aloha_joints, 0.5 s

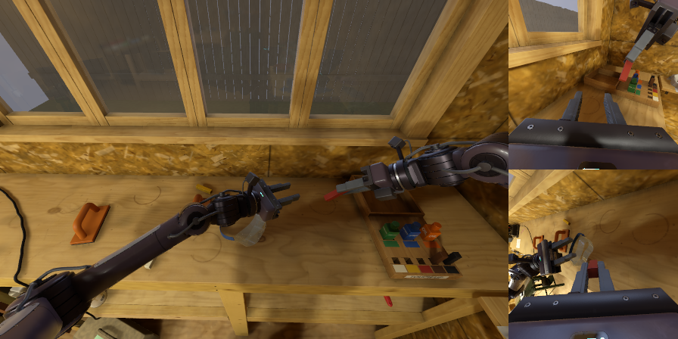R joints 81 83 -79 112 -53 24 121, 498 -247 1233, 31 64 -70, 22 -77 -61, 16. L joints 34 31 -57 103 -18 -6 44, 528 -111 1188, 44 -88 -18, -90 -44 -4, 37. Torso joints 930. Base. Head 0 43. Camera 139 -2 1646, 73 0 -69, 0 -100 0
[0.600, 0.548, -0.991, 1.802, -0.311, -0.101, 0.762, 0.34, 1.414, 1.449, -1.373, 1.950, -0.921, 0.424, 2.120, 0.14, 0.930, 0.000, 0.000, 0.000, -0.001, 0.751]

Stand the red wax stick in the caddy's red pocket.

[0.448, 0.578, -0.917, 1.895, -0.084, -0.324, 0.840, 0.34, 1.446, 1.503, -1.343, 1.943, -1.045, 0.428, 2.066, 0.12, 0.930, 0.000, 0.000, 0.000, -0.001, 0.751]
